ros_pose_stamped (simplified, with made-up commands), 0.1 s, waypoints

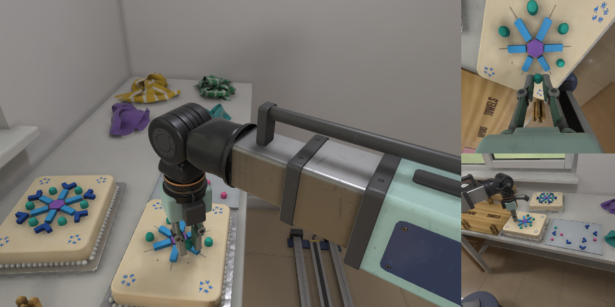R 569 238 98, 1 0 -100, -7 -100 0, 16. Base. Camera 208 379 538, 72 -44 -54, -51 -86 3
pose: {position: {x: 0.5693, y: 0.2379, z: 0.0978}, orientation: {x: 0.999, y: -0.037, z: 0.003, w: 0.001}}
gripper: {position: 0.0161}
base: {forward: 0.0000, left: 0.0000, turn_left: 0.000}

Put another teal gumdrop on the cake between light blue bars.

pose: {position: {x: 0.5570, y: 0.2438, z: 0.0903}, orientation: {x: 0.999, y: -0.039, z: 0.000, w: 0.000}}
gripper: {position: 0.0142}
